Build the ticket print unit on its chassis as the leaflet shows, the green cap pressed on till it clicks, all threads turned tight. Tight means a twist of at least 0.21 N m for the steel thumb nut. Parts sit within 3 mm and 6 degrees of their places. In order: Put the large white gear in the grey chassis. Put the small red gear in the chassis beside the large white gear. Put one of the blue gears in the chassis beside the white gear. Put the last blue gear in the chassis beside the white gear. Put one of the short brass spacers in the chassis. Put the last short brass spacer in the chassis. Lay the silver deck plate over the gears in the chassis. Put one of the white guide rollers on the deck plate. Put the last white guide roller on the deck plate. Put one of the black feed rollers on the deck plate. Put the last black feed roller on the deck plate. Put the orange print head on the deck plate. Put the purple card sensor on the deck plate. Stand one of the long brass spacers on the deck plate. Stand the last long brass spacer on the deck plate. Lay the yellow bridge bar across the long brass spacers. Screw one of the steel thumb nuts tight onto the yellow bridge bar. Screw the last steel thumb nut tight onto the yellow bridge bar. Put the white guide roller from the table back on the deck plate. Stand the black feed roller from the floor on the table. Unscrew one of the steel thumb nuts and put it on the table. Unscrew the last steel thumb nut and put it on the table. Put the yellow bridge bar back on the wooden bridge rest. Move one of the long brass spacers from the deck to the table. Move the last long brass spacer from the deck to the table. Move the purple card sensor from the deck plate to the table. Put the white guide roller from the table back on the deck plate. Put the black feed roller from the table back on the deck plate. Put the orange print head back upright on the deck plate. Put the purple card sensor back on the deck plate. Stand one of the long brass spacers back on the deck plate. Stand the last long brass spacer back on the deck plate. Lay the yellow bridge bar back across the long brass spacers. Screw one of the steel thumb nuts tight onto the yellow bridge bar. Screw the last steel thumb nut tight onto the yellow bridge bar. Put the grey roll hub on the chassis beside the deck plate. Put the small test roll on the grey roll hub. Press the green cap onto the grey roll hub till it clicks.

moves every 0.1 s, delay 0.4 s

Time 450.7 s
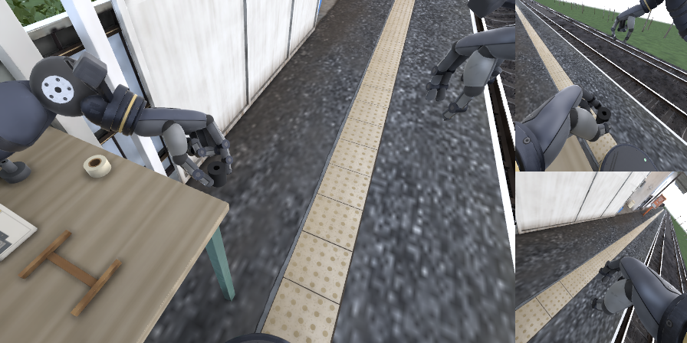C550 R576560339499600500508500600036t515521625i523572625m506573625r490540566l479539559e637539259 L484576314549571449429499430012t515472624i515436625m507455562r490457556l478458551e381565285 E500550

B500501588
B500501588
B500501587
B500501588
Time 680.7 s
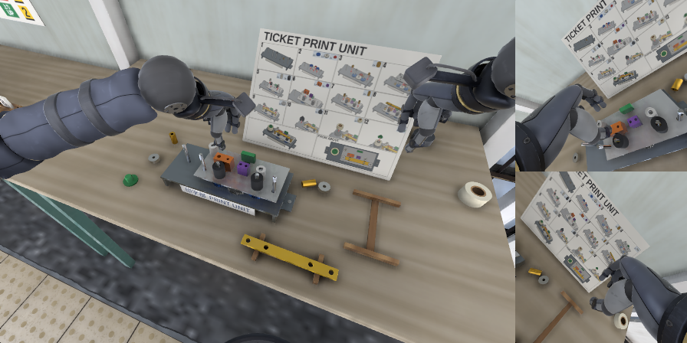C550 R569580339500600500508500600024t515520624i515574626m507544574r490540566l479539560e630537263 L480592355502600505470506405037t515479624i524427625m506427625r490460565l479461559e394563301 E500550

L456515532499498501500
L457518531499498500500
L460522529499499500500
L467527523
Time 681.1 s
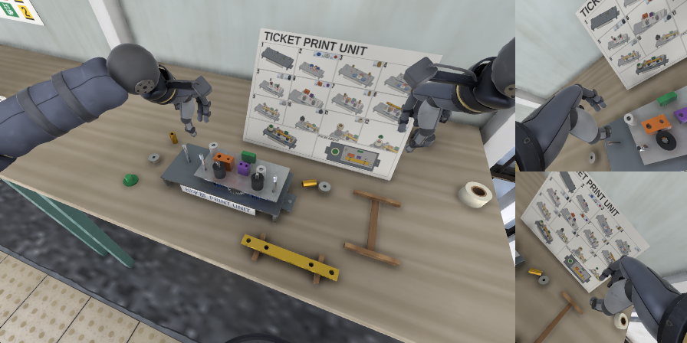C550 R570580339500600500508500600024t515520624i515574626m507544574r490540566l479539560e630537263 L463596368501600503472503404037t515479624i524427625m506427625r490460566l479461559e387563295 E500550

L476529516
L486527509
L494522503
L498513499500499500500
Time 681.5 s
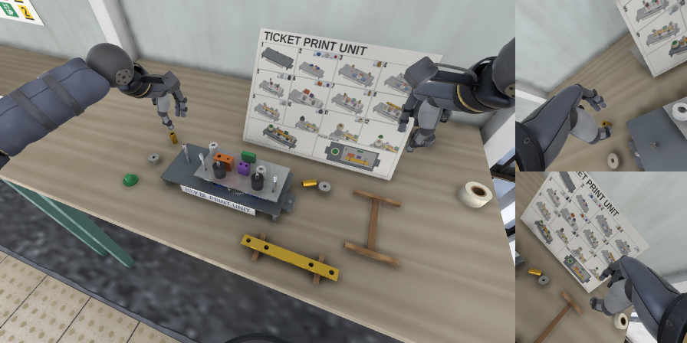C550 R570580339500600500508500600024t515520624i515574626m507544574r490540566l479539560e630537263 L445603382501600500475501403037t515479624i524427625m506427625r490460566l479461559e386566294 E500550

hold
hold
L500507497501500501500t500496500i500504500m500504500
L499513496t500495500i500505500m500505500e506500505
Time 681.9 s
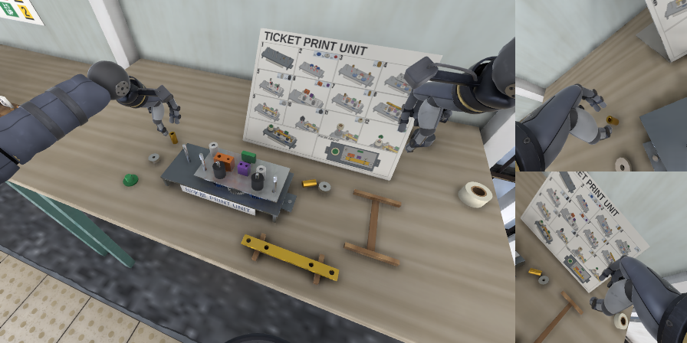C550 R570580339500600500508500600024t515520624i515574626m507544574r490540566l479539560e630537263 L436615389501600500474500403037t515479624i524427625m506427625r490460566l479461559e387570294 E500550

L499515496i500505500m500505500e507502506
L498512498t500496500i500505500m500505500
L499509498t500496500i500505500m500505500
Lt500496500i500505500m500505500
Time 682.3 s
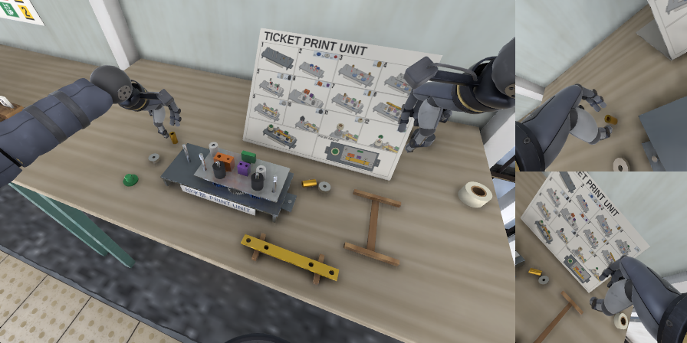C550 R570580339500600500508500600024t515520624i515574626m507544574r490540566l479539560e630537263 L436617389500600500475500403036t515479624i524428625m506428625r490460566l479461559e387571293 E500550

Lt500496500i500506500m500505500
Lt500496500i500506500m500505500
L499500499t500496500i500506500m500505500
Lt500496500i500506500m500505500
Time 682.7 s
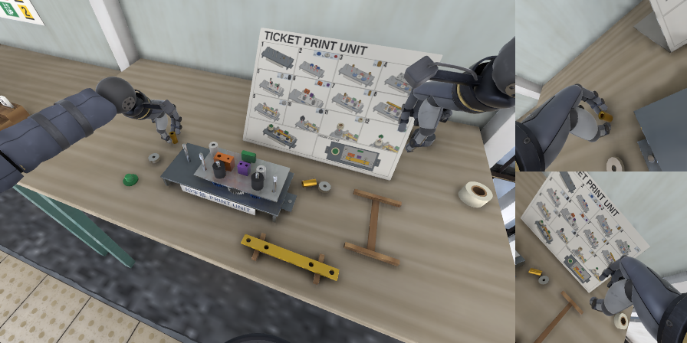C550 R570580339500600500508500600024t515520624i515574626m507544574r490540566l479539560e630537263 L436622388500600500475500403025t515474624i524434626m506434625r490460566l479461559e387571293 E500550

Lt500499500i500503500m500501500
Lt501492497i499503498m500503498r500500499
Lt501484495i498506497m500506496r500500497l500500498
Lt502479492i498509496m499509495
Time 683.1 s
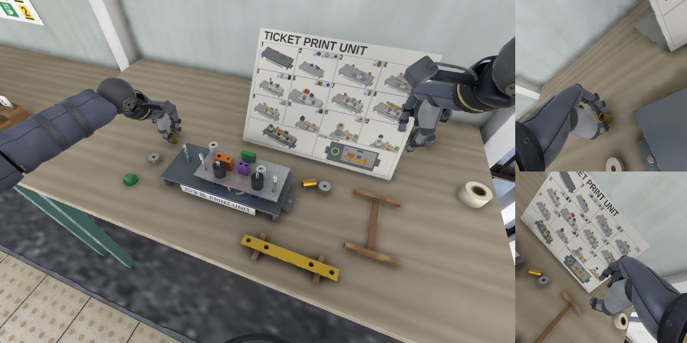C550 R570580339500600500508500600024t515520624i515574626m507544574r490540566l479539560e630537263 L436622388500600500475500403013t515469624i524442626m506441626r490460566l479461559e387572293 E500550

L499499499t501482494r500500497l501500497
L499492498t501482494i498510496m500509496r500500497
L500482498m500510496l501499498
L503470494r500500497l500500498
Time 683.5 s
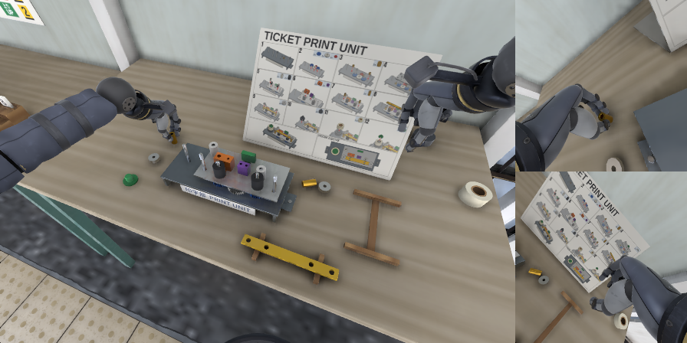C550 R570580339500600500508500600024t515520624i515574626m507544574r490540566l479539560e630537263 L436622388500600500475500403010t515467624i524444625m506442625r490460565l479461559e387572293 E500550

L508462488
L514460479r500500497l500500498
L519464472
L523470467
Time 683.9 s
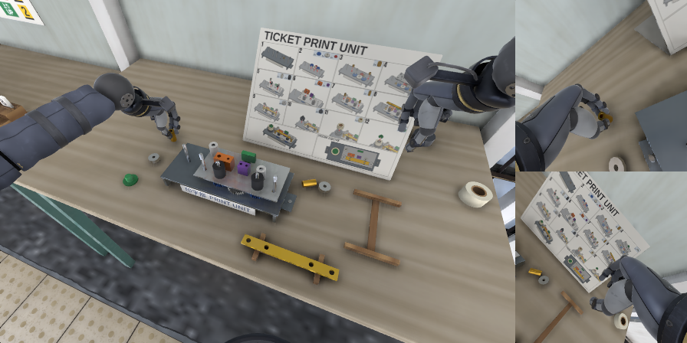C550 R570580339500600500508500600024t515520624i515574626m507544574r490540566l479539560e630537263 L436620388500600501475500403008t516465624i525444625m506442625r491460561l479461556e387570293 E500550

L526476465r499499499l500499498e504489506
L527480463499499499500e505488507
L527480462e508492509
L528481461r500499499l500499499e510493511
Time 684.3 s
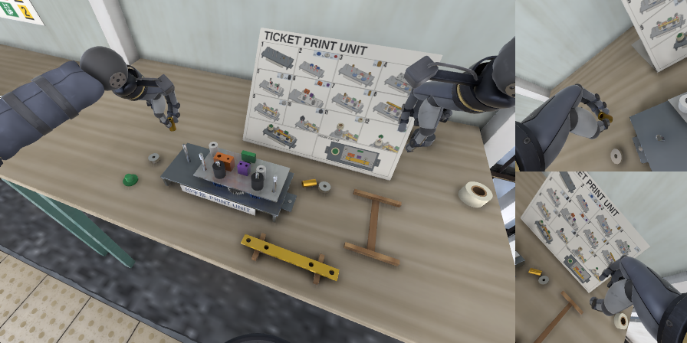C550 R570580339500600500508500600024t515520624i515574626m507544574r490540566l479539560e630537263 L442602380500600501475501403007t516465624i525444625m506442625r491460558l479460553e384565292 E500550

L528484462
L525492466
L521499471r500498499
L513508481
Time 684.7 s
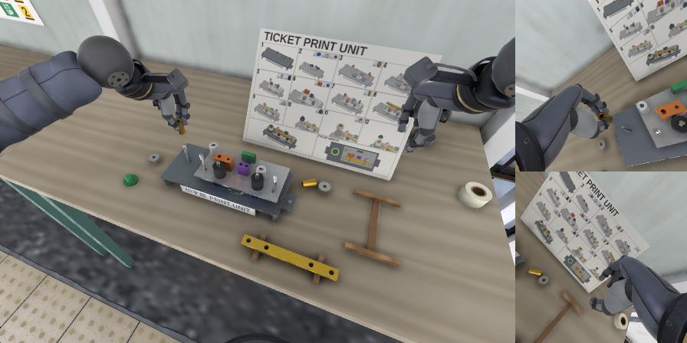C550 R570580339500600500508500600024t515520624i515574626m507544574r490540566l479539560e630537263 L454593365500600501476501403007t516465624i525445625m506442625r490459557l479459551e382561291 E500550

L505513490
L500510497
hold
hold
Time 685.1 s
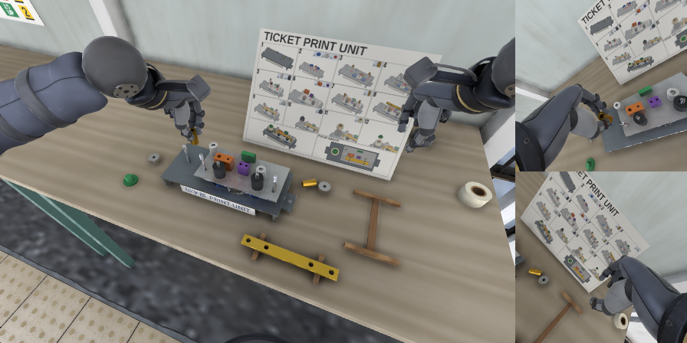C550 R569580339500600500508500600024t515520624i515574626m507544574r490540566l479539560e630537263 L465588351500600501476501403007t516465624i525445625m506442625r490458556l478459551e384559293 E500550

L499501498
hold
L498502497502500500500
L498503497504500501500
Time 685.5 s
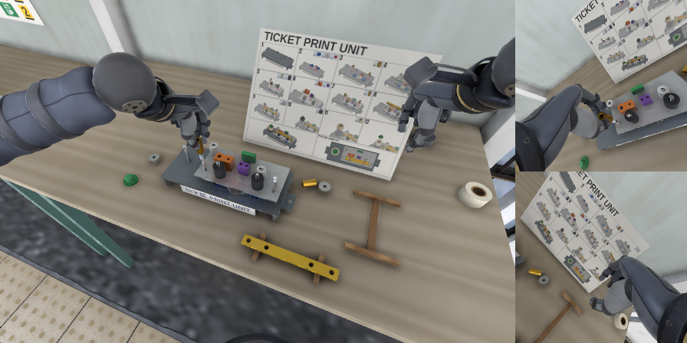C550 R570580339500600500508500600024t515520624i515574626m507544574r490540566l479539560e630537263 L467592349500600500476500403007t516465624i525445625m506442625r490457556l478459551e385561293 E500550

L498504497504500501500
L499505498
L499506498
L499507499
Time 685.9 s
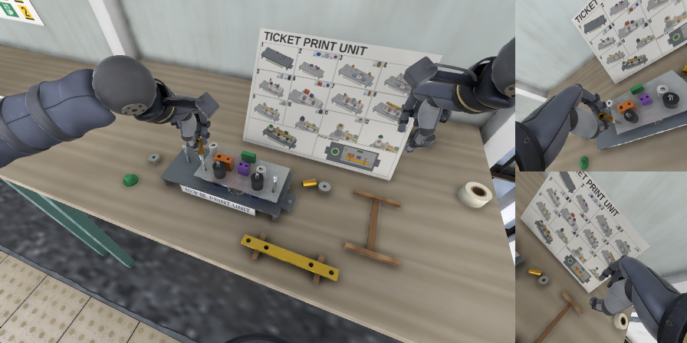C550 R569580339500600500508500600024t515520624i515574626m507544574r490540566l479539560e630537263 L467592348500600501476501403007t516465624i525445625m506442625r490457556l478459551e384561293 E500550

L499508499
L499511499
L499516498
L498521498
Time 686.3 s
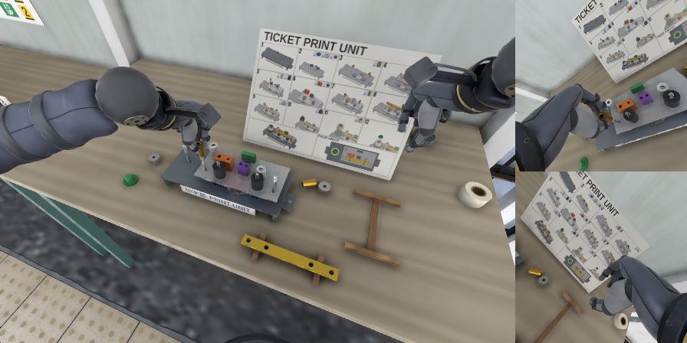C550 R570580339500600500508500600024t515520624i515574626m507544574r490540566l479539560e630537263 L467594348499600504476504403007t516465624i525445625m506442625r490457556l478459551e384562293 E500550

L498523498
L499521499t500483494m500510495
L499516499
L499510498
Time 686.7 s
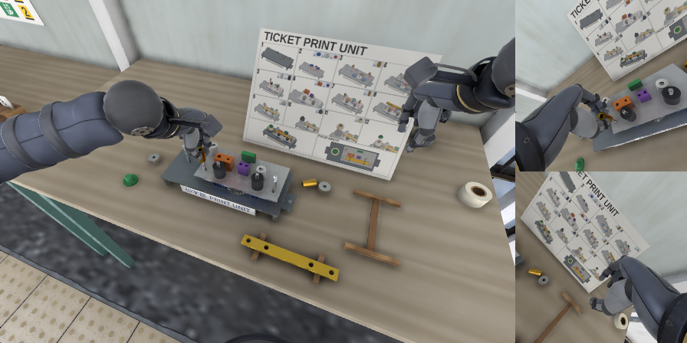C550 R570580339500600500508500600024t515520624i515574626m507544574r490540566l479539560e630537263 L467600348499600504476504403007t516465624i525444625m506442625r490457556l478459551e384565292 E500550

L499505498
hold
hold
Lt500487496i497507498m500508496
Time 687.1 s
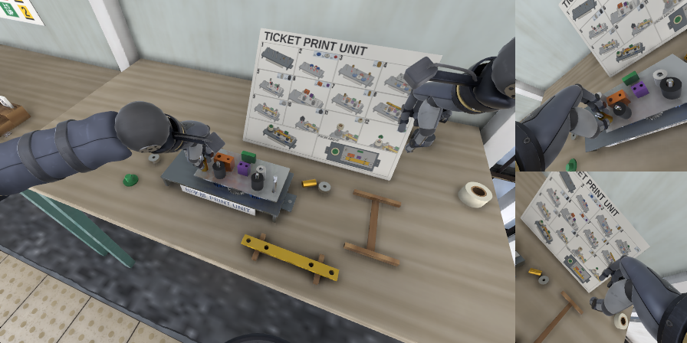C550 R570580339500600500508500600024t515520624i515574626m507544574r490540566l479539560e630537263 L467607348499600504476504403007t515465624i525445625m506442625r490457556l478459551e384569291 E500550

Lt500496499i499502499m500503499
Lt500501500i500499500m500499500
Lt500502500i501498500m500498500
L498500499t500503500i501497500m500497500
Lt500504500i500496500m500497500
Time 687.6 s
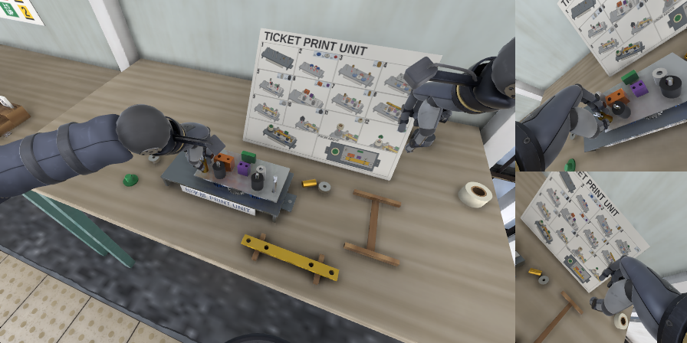C550 R570580339500600500508500600024t515520624i515574626m507544574r490540566l479539560e630537263 L467608348499600504476504403008t515466624i524444625m506441625r490457556l478459551e384569290 E500550

Lt500504500i499492500m500495500r500502504l500500503
Li499494500l500501503
Lr500502507l501502506
R497499499t500504500i500496500 L499499499r500500504l500501504e507497508
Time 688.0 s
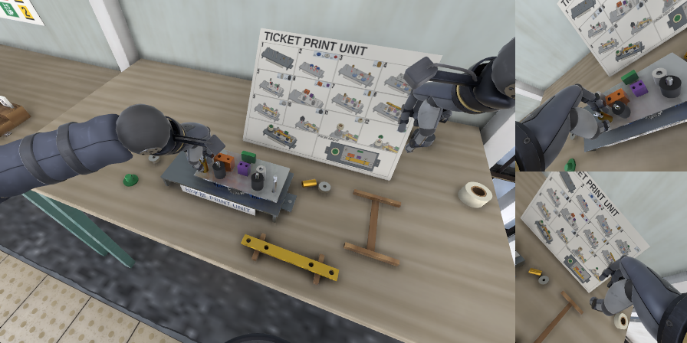C550 R570580339500600500508500600024t515520624i515574626m507544574r490540566l479539560e630537263 L467608348499600504476504403014t514469624i525441625m506438626r490457556l478459551e384569291 E500550

R493494500i500495499 L499493499r500500504l500500503e507494509
R487491501500499501500i500497500 L499484499l500500502e507490510
R477501503500497506500t500505499i501494499m500500499r500500499 L498472499r500500502e508487511
R469516506501495512500t499500500i500501500m499500500r501500500 L498462499
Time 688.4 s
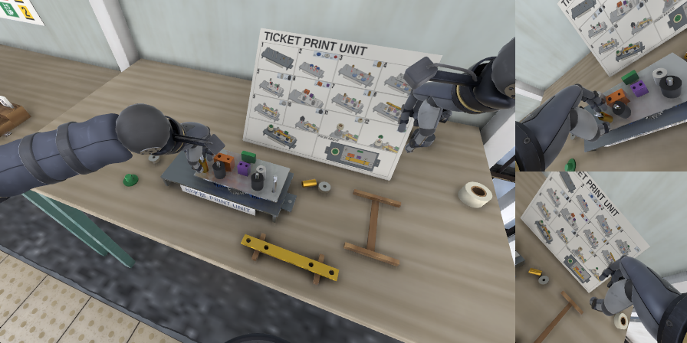C550 R569580339500600500508500600023t515520624i515574626m507544574r490540566l479539560e630537263 L467608348499600504476504403023t514472624i524435625m506434626r490459562l479460556e384569291 E500550

R468525506501494515500i499501500r500500501 L499459498r500501501l500500501
R470527506500493517500m500500501r500500501 L500462499r500501501
R472527506500493518500t500499500 L500472499
R472528506500493518500e501515504 L499482499
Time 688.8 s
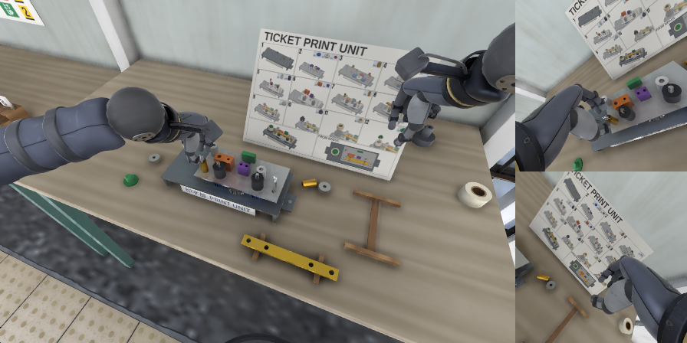C550 R564578341496600500506500600017t516525624i515569625m507544574r490540566l479539560e629535266 L467601348499600505476504403023t514472624i524435625m506434626r490459565l478460558e384565292 E500550

R472529505499493518500e499512506 L498492498
R473530505499493518500
R475532505499493517500
R478534504498494516500
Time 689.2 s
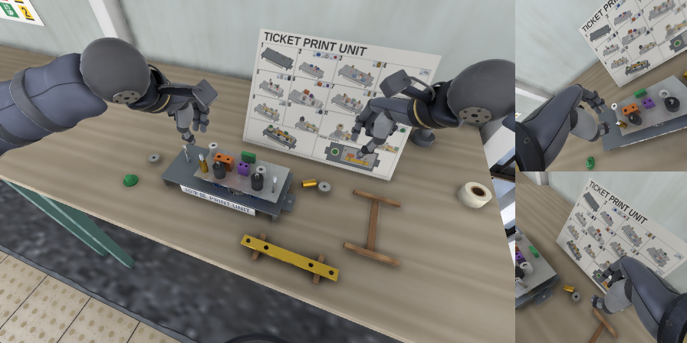C550 R549591344470595498495500600018t515524624i515570625m506544574r490540567l479539560e628540269 L467585348499600504476504403023t514472624i524435625m506434626r490460566l478460559e385558294 E500550

R481537503498496512500
R484538501499497507500
R488532499
R493524497
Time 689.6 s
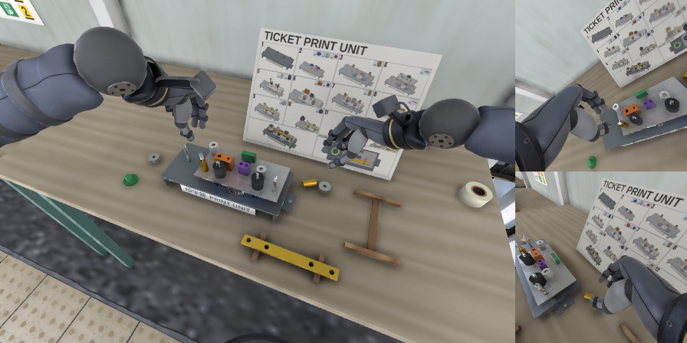C550 R538602346447585491484501599018t515524624i515570625m506544574r490540567l479539560e627545273 L467583348499600505476504403023t514472624i524435625m506434626r490460566l478460559e385557294 E500550

R496513496
hold
hold
hold
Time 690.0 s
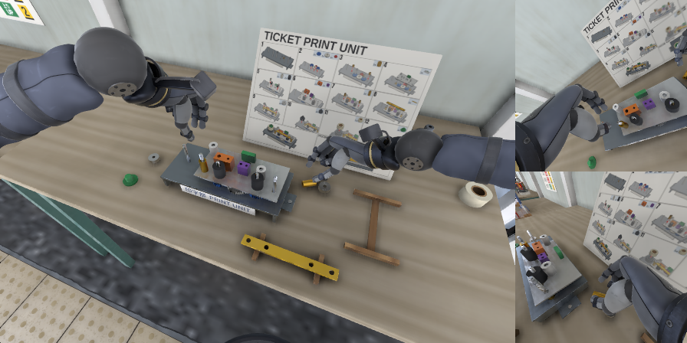C550 R532616347440579487480501598018t515524624i515570625m506544574r490540567l479539560e624552279 L467583348499600504476504403023t514472624i524435625m506434626r490460566l478460559e385557294 E500550

hold
hold
R497501498
hold
R497501498
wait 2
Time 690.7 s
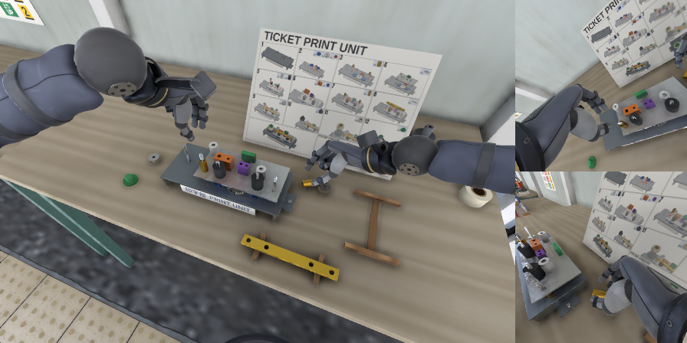C550 R532618347440579488481501598018t515524624i515570625m506544574r490540567l479539560e623554279 L467583348499600504476504403023t514472624i524435625m506434626r490460566l478460559e385557294 E500550

hold
R496507496
R496514496501500500500
R496517497
R496516497
